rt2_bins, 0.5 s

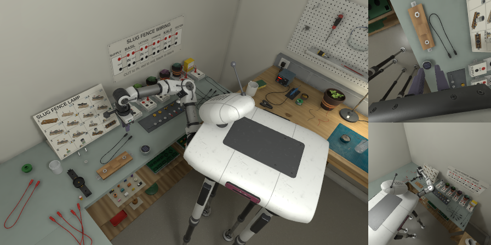R 640 72 1124, 0 0 -100, 93 -36 0, 24. Base. Camera 35 691 2166, 26 -60 -76, -87 -49 9

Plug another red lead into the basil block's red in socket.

0 128 128 128 128 128 128 199 134 164 135
